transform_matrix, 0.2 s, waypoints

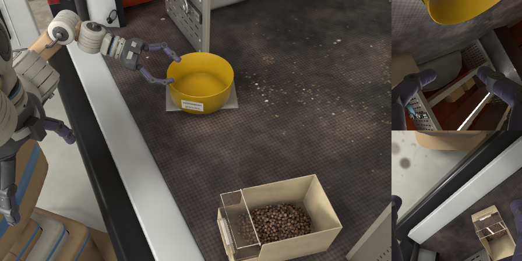R 279 49 424, 0 0 -100, 0 100 0, 126, tips 0 -74 146, 0 74 147. L 271 569 198, 90 19 -38, 0 89 45, 49, tips 0 33 146, 0 -32 146. Camera 597 -159 888, -21 60 -77, 94 33 -1
right matrix: -1.000 0.000 -0.004 0.279 0.000 1.000 -0.002 0.049 0.004 -0.002 -1.000 0.424; gripper: 0.126; thumb: 0.000 -0.074 0.146; index: 0.000 0.074 0.147
left matrix: -0.430 -0.002 0.903 0.271 0.403 0.894 0.194 0.569 -0.808 0.448 -0.384 0.198; gripper: 0.049; thumb: 0.000 0.033 0.146; index: 0.000 -0.032 0.146

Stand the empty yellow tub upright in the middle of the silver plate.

right matrix: -1.000 0.000 -0.002 0.280 0.000 1.000 0.000 0.049 0.002 0.000 -1.000 0.424
left matrix: -0.426 -0.001 0.905 0.263 0.404 0.895 0.190 0.568 -0.810 0.446 -0.381 0.200; index: 0.000 -0.033 0.147
